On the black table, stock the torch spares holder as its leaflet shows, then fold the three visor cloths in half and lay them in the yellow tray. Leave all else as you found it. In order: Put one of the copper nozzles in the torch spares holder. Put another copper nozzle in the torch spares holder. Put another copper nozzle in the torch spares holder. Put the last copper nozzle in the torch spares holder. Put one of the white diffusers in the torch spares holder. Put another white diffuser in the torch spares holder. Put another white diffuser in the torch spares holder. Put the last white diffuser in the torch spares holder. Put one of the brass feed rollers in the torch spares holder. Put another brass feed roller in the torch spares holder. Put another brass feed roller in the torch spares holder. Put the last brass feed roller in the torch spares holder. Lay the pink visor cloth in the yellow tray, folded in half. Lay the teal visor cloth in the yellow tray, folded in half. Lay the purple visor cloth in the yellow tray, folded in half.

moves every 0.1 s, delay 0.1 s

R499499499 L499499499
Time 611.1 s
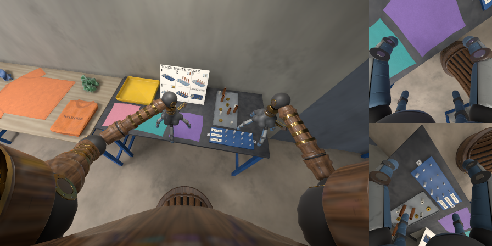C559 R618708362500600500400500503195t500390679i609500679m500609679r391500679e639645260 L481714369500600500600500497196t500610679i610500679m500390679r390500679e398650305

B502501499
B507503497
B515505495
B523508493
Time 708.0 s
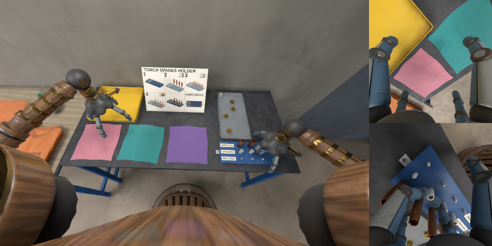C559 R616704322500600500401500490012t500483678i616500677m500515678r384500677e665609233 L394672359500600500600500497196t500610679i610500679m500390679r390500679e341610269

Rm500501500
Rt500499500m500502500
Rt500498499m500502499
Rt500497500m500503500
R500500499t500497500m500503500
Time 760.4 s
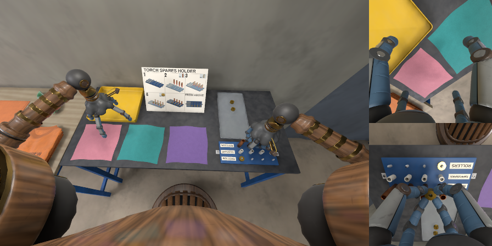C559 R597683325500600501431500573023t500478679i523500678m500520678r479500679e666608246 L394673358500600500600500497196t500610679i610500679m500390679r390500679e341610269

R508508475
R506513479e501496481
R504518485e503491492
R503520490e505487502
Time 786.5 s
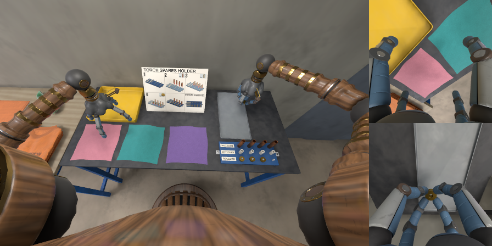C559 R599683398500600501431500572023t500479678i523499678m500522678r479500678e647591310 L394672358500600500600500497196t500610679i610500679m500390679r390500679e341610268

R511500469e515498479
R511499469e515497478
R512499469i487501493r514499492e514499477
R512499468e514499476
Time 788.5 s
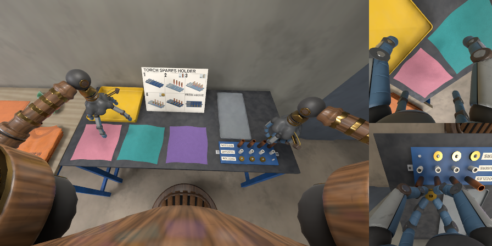C559 R624683332500600500431500573023t500479678i523500678m500522678r479500678e672585246 L394672358500600500600500497196t500610679i610500679m500390679r390500679e341610269

R510499472
R509500473i487500494m502486493r514500493
R509502474e499492477
R509504475e500484483
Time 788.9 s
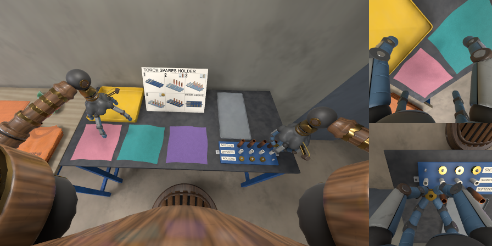C559 R628683321500600500431500572023t500479678i523500678m500522678r479500678e672583232 L394672359500600500600500497196t500610679i610500679m500390679r390500679e341610269

R508509478e502477490
R506514482e502479499
R504517488e502486506
R503519492e501497506
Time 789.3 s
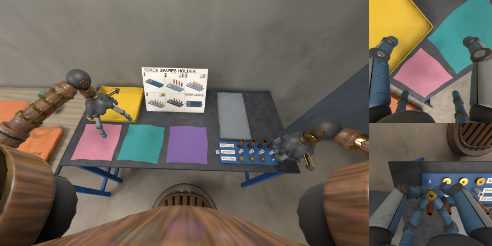C559 R632690312500600500431500572023t500479678i524499678m501522678r479500678e673574228 L394672359500600500600500497196t500610679i610500679m500390679r390500679e341610270

R501520496
R500519498
R500518498
R500516499
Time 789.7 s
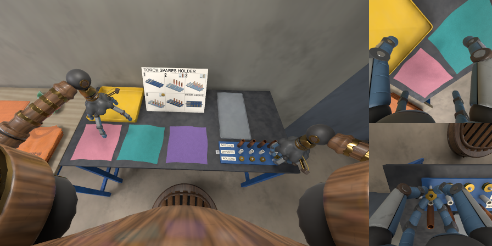C559 R632698311500600500431500572023t500479678i524499678m501522678r479500678e673577228 L394672359500600500600500497196t500610679i610500679m500390679r390500679e341610269

R499509499
Ri486502493m500486493r513499493
hold
hold
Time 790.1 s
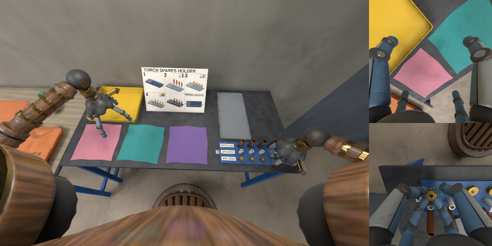C559 R632701311500600500431500572023t500479678i523500678m500522678r479500678e672580229 L394672359500600500600500497196t500610679i610500679m500390679r390500679e341610269

hold
hold
R500501500
R500502500
R500503500
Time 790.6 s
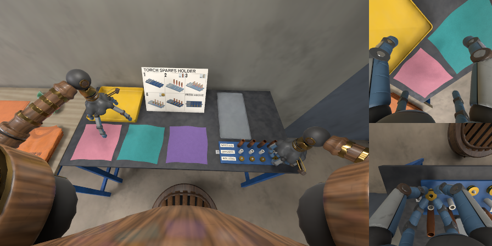C559 R632702311500600500431500573023t500479678i523500678m500522678r479500678e672581229 L394672359500600500600500497196t500610679i610500679m500390679r390500679e341610269

R500503500
R500503499
R499503499
R499503499
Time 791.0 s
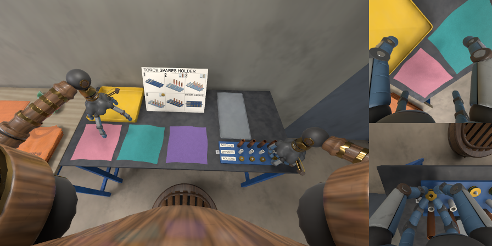C559 R632703311500600500431500573023t500479678i523500678m500522678r479500678e672582229 L394672359500600500600500497196t500610679i610500679m500390679r390500679e341610269

R500504499
R500504499
R499504499
R500504499
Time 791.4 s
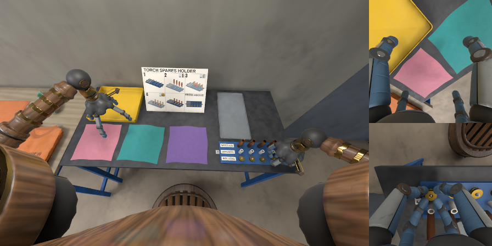C559 R632706311500600500431500572023t500479678i523500678m500522678r479500678e672584229 L394672359500600500600500497196t500610679i610500679m500390679r390500679e341610269

R500504499
R500503499
R500502499
R499501499
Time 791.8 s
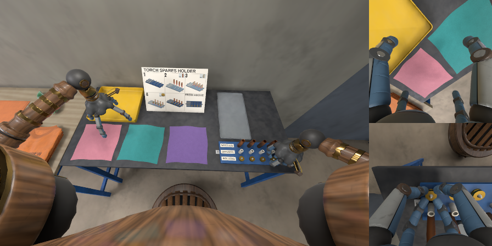C559 R632707311500600500431500573023t500479678i523500678m500522678r479500678e672585230 L394672359500600500600500497196t500610679i610500679m500390679r390500679e341610269

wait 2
Rt500505498i493500497m500493497r507500497
Rt500501500i499500500m500499500r501500500
Rt500499500i501500500m500501500r499500500
R500501499t500498500i502500500m500502500r499500500
Rt500498499i502500499m500502499r498500499
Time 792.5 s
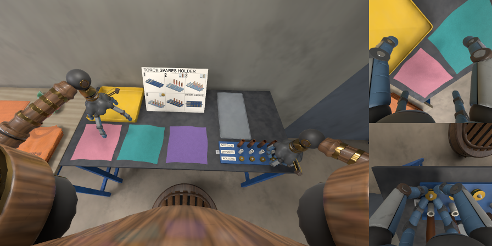C559 R632707311500600500431500572026t500478679i525500679m500523679r478500679e672585230 L394673359500600500600500497196t500610679i610500679m500390679r390500679e341610269

Rt500497500i503500500m500503500r497500500
Rt500497500i503500500m500503500r497500500
Rr497500500
Rt500497500i503500500m500503500r497500500
Rt500497501
Ri502500501m500502501r500500501
Rt500497501r498500501
Rt500501500i498500499m500498499r502500499
R500495499t500499500i501500499m500501499r499500499
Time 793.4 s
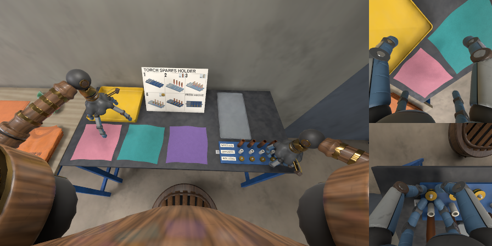C559 R632707311500600500431500572034t500473678i529500678m500527678r474500678e672585230 L394673359500600500600500497196t500610679i610500679m500390679r390500679e341610269

R500486499t500490501i509500501m500510501r490500501
R500476499t500480501i519500502m500520502r479500502
R499471499t500479500i520500501m500521501r478500501
R499468499
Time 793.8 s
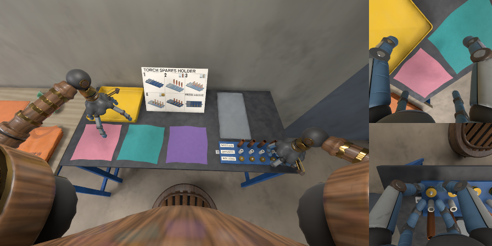C559 R632702311500600500431500573052t500464679i536500679m500535679r466500679e672581229 L394672359500600500600500497196t500610679i610500679m500390679r390500679e341610269

R500466499t500494500r492500500
R498465500e502474499
R494465503e502475503
R488468507e502481511
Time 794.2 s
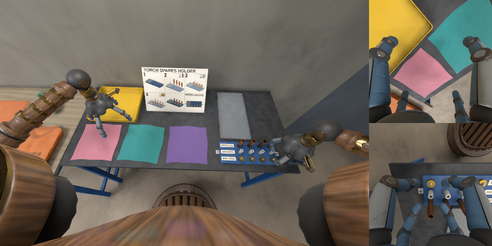C559 R632687311500600500431500573079t500450679i550500679m500549679r451500679e673571227 L394672359500600500600500497196t500610679i610500679m500390679r390500679e341610269

R480474512e503489519
R474483515e503498527
R472491517e502504533
R471498517
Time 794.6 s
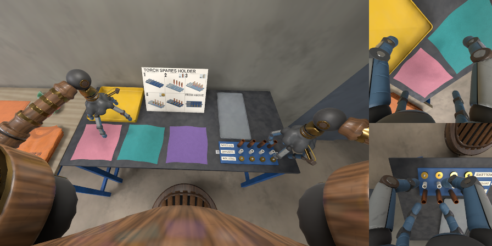C559 R624676316500600500431500573080t500450679i550500679m500550679r450500679e674565234 L394673359500600500600500497196t500610679i610500679m500390679r390500679e341610269

R472499517
R475499515
R478500512
R484500508
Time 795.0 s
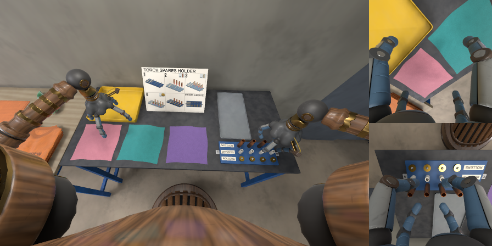C559 R612675324500600500431500573080t500450679i550500679m500550679r450500679e674569247 L394672358500600500600500497196t500610679i610500679m500390679r390500679e341610269

hold
R499499500
hold
hold
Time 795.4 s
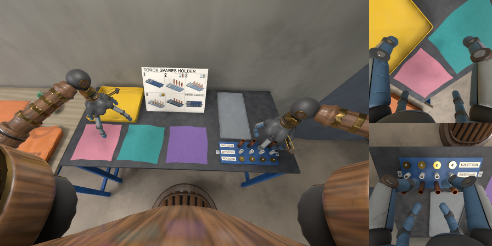C559 R608675326500600500431500573080t500450679i550500679m500550679r450500679e674571252 L394672358500600500600500497196t500610679i610500679m500390679r390500679e341610269

B500502500
B500508500
B501517500
B502527500
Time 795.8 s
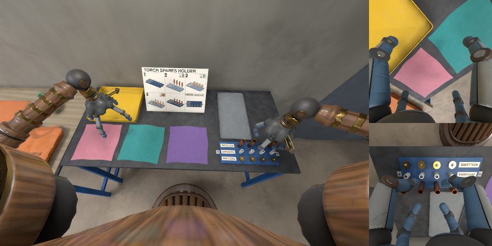C559 R608675326500600500431500572080t500450679i550500679m500550679r450500679e671571252 L394672358500600500600500497196t500610679i610500679m500390679r390500679e339610269

B502536500
B502543500
B502550500
B503555500
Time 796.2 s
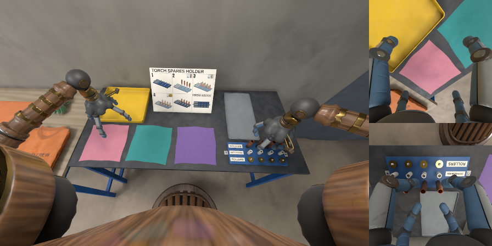C559 R607675326500600500431500572080t500450679i550500679m500550679r450500679e670571252 L394672358500600500600500497196t500610679i610500679m500390679r390500679e338610269

B503559500
B503562500
B503565500
B504565500
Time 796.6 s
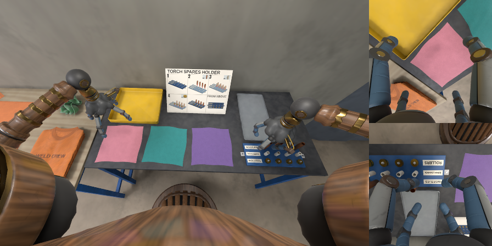C559 R608675326500600500431500573080t500450679i550500679m500550679r450500679e673571252 L394672358500600500600500497196t500610679i610500679m500390679r390500679e341610269

B504564500
B503562500
B502558500
B503553500
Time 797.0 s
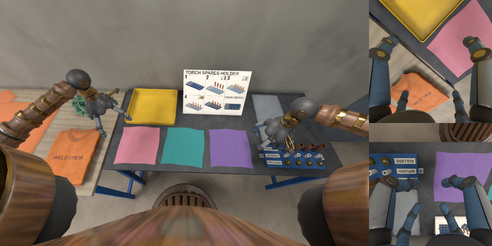C559 R608675326500600500431500573080t500450679i550500679m500550679r450500679e674571252 L395673358500600500600500497196t500610679i610500679m500390679r390500679e342610269

B503547500
B502540500
B501532500
B501524500
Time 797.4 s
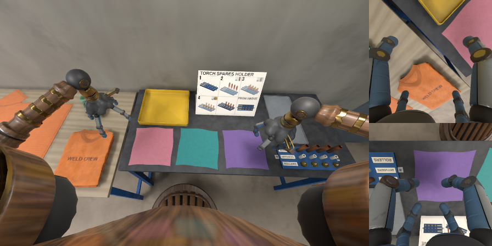C559 R609675326500600500431500572080t500450679i550500679m500550679r450500679e673571252 L395673358500600500600500497196t500610679i610500679m500390679r390500679e341610269

B501515500
B500506500
hold
hold
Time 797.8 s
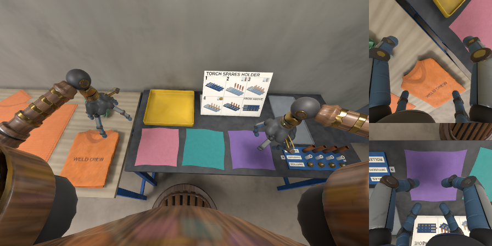C559 R609675326500600500431500573080t500450679i550500679m500550679r450500679e675571252 L395673358500600500600500497196t500610679i610500679m500390679r390500679e343610269

hold
hold
hold
R490500500 L502501497501505500500t500494500i494500500m500506500r506500500
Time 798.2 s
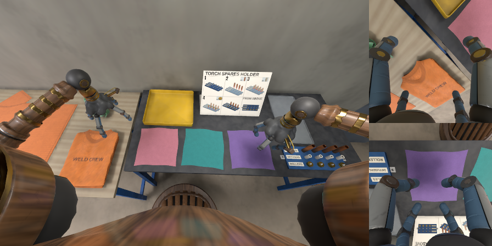C559 R608675326500600500431500572080t500450679i550500679m500550679r450500679e673571252 L394672358500600500600500497196t500610679i610500679m500390679r390500679e341610269

R482501500500500501500 L505501495501510500500t500489500i489500500m500511500r511500500
R479502500 L507502494501512499500t500489500i488500500m500512500r512500500
R478502500 L508502494501513499500t500491500i489500500m500511500r511500500
R475502500500500501500 L508503494501513499500t500494500i489500500m500511500r511500500
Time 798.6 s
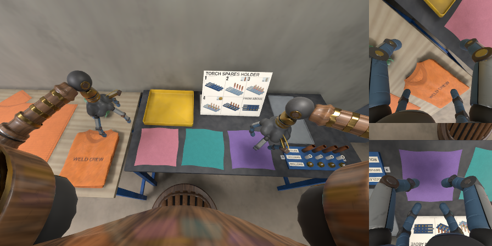C559 R602676326499600500431500573080t500450679i550500679m500550679r450500679e673573256 L396673357500600501599500485179t500599679i599500679m500401679r401500679e341610268

R474502501 L507503494501514499500t500495500i489500500m500511500r511500500
R474502501500500501500 L508503493501515499500t500495500i489500500m500511500r511500500e498495499
R472502501501500502500 L508502493501515499500t500493500i489500500m500511500r511500500e497493500
R471502501 L509502494502515499500t500492500i489500500m500511500r511500500
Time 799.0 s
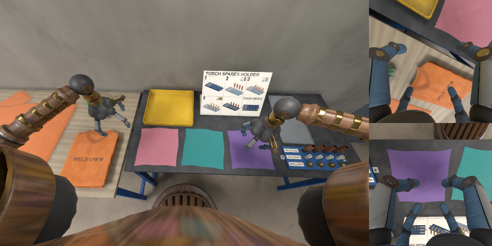C559 R591677327498600500431499573080t500450679i550500679m500550679r450500679e671579265 L400675355502600502593499464158t500592679i586500679m500414679r414500679e340609267

R470503500500500501500 L510503493502516499500t500491500i489500500m500511500r512500500
R470503501500500501500e490513528 L509503493502517499500t500491500i488500500m500512500r512500500
R470503502500500502500e489512527 L509503492501517499500t500491500i488500500m500512500r512500500
R468502501500500502500 L510503492501517499500t500491500i488500500m500512500r512500500
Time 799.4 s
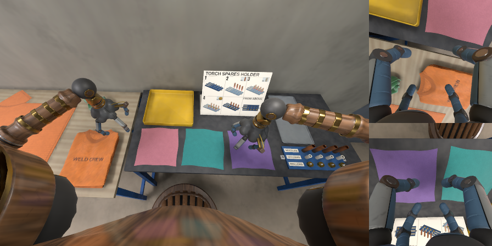C559 R576678328496600500431497573080t500450679i550500679m500550679r450500679e666586278 L405676352504600504579500439131t500579679i571500679m500429679r430500679e339607265

R468502501500500502500 L510503493502518499500t500491500i488500500m500512500r512500500
R468503501 L509503492502518499500t500490500i488500500m500512500r512500500
R468503501501500502500 L510504492502518499500t500488500i488500500m500512500r512500500
R466503501 L510504492502518499500t500488500i494500500m500506500r506500500e498493502
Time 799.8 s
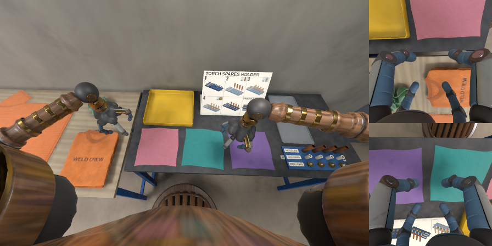C559 R564679329494600500431496573080t500450679i550500679m500550679r450500679e661591287 L409678349506600505563500422108t500569679i558500679m500442679r442500679e339606264

R466503501500500502500 L511503492501519499500t500488500i495500500m500505500r505500500
R467503501 L511503492501519499500t500496500i498500500r502500500
R467503501500500502500 L511503493502519499500t500493498i487500497m500513497r513500497
R467503501e477513526 L510503492502518499500t500497500i499500500m500501500r501500500
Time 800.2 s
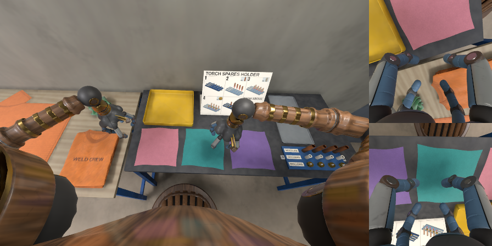C559 R547681329492600500432494573080t500450679i550500679m500550679r450500679e651601301 L414680346509599505534502406086t500556679i550500679m500450679r450500679e338603265

R467503501501500502500e476512525 L511503492502518499500t500495499i496500499m500504499r504500499
R467503501 L511504492502519499500t500497501i505500501m500494501r494500501
R467503501500500502500 L511504492501519499500
R468503501500500502500 L510503492501518499500
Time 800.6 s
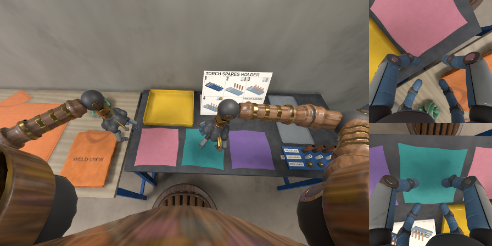C559 R534683330490600500432493573080t500450679i550500679m500550679r450500679e643605309 L418682344511599506510504401077t500551678i546500678m500454678r454500678e338602265

R468503501501500502500 L511503493502517499500
R469502501501500502500 L511503493502517499500
R470502501 L510502492501518499500i501500500
R471503501500500502500e475508517 L510502492501517499500e500492510
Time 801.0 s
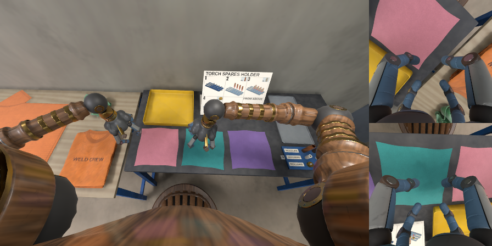C559 R518684331488599500432492573080t500450679i550500679m500550679r450500679e628613319 L423684340514599504479507402080t500550679i549500679m500450679r450500679e337600267

R471503501 L510503493502516499500
R472503501501500502500 L510503494502516499500
R473502500501500502500 L510502493501516500500
R474501500 L510502493501515500500
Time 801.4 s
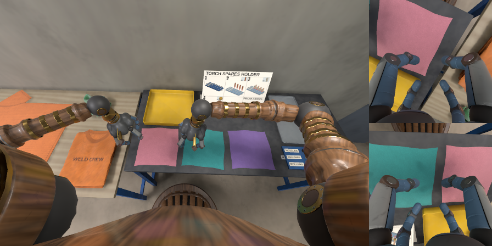C559 R506685332486599500432491573080t500450679i550500679m500550679r450500679e620615324 L427685338516599503458509410080t500550679i550500679m500450679r450500679e337597269

R475502500500500502500 L509502494501514499500
R477502501 L508502494501513499500
R478501501501500502500e481503508 L508502494501513500500
R479502500e481502508 L508502495501512500500
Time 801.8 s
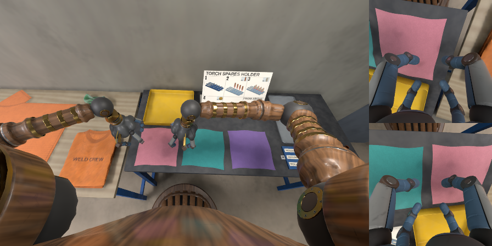C559 R494686333484599500433489573080t500450679i550500679m500550679r450500679e608619329 L431687335517599500437511423080t500550679i550500679m500450679r450500679e338595274

R481503500 L508503496501510499500
R484510500 L509510497501506499500
R485517499 L511517498
R486522499 L512522498
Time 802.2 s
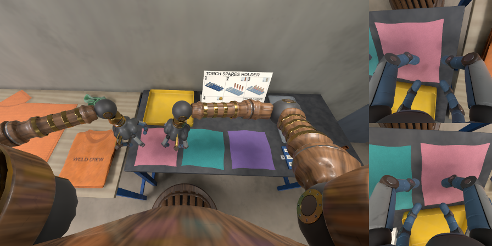C559 R486689333484599500433489573080t500450679i550500679m500550679r450500679e602620331 L434689334518598499428513432080t500550679i550500679m500450679r450500679e339596276

R485524499 L514524498
R485523500e485510499 L513523499
R487519499e487507500 L511519499
R493511499 L507510498
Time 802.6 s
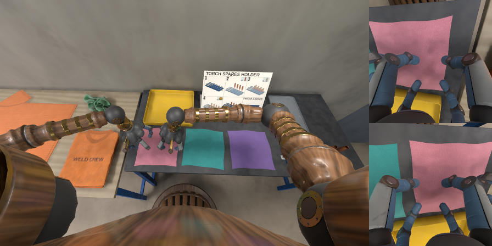C559 R479700333484599500433489573080t500450679i550500679m500550679r450500679e594626331 L439700334518598499428512432080t500550679i550500679m500450679r450500679e343605279

hold
L501499498
hold
hold
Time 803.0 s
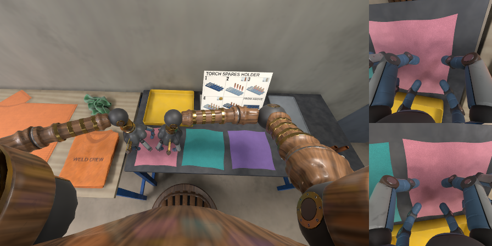C559 R477703333483599501433488573080t500450679i550500679m500550679r450500679e593627331 L441703334518598500428513432080t500550679i550500679m500450679r450500679e344607279

hold
R501499500
R502499500
hold
hold
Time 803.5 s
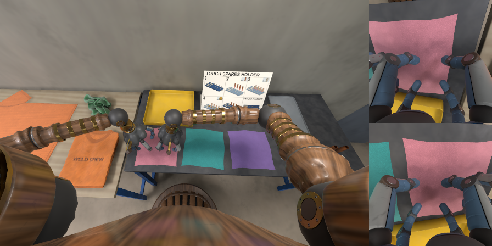C559 R477703333483599501433488573080t500450679i550500679m500550679r450500679e593627330 L441703334518598500428513432080t500550679i550500679m500450679r450500679e344607279

hold
R501502498 L501502499
R501506498 L502505499
R501508497 L503507498
R502508497 L503507497
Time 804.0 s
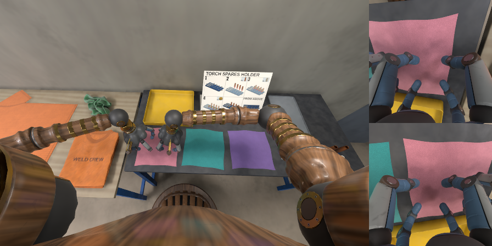C559 R477704333483599501433488573080t500450679i550500679m500550679r450500679e593628330 L441704334518598499428513432080t500550679i550500679m500450679r450500679e344608279

R502507497 L502507498
R501506498 L502506498
R501503498
L501501499
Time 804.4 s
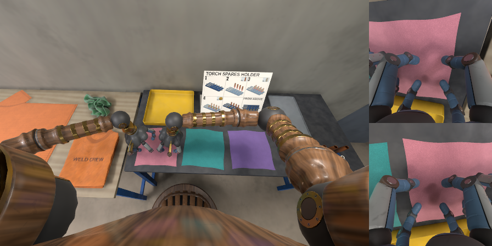C559 R478707332483599501433488573080t500450679i550500679m500550679r450500679e593629329 L442707333518598500428513432080t500550679i550500679m500450679r450500679e345610279

hold
hold
R501501499 L500500499
R501502499 L500501499
